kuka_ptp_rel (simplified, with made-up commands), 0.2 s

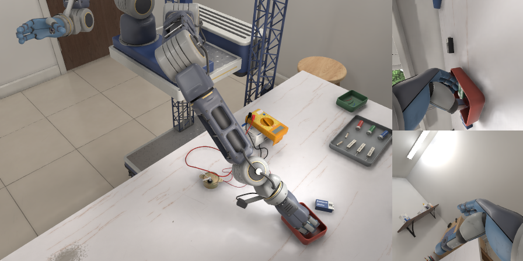R joints 1 21 23 142 -13 -83 86, 638 94 409, 35 92 17, 92 -37 12, 81, tips 13 -10 103, 18 89 104, 3 90 105, -11 90 102. L joints 46 75 -34 76 -60 15 69, 359 781 20, -62 17 -77, -27 -96 0, 29, tips 12 -19 104, 18 -61 106, 4 -61 105, -10 -61 102. Torso joints 528. Camera 914 975 791, -51 -56 -66, -73 68 -1

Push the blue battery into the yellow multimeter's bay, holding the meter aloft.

L: PTP_REL {A1 0.25, A2 -1.26, A3 0.55, A4 0.62, A5 -0.55, A6 0.35, A7 -0.47}
L: GRIP(30.0)
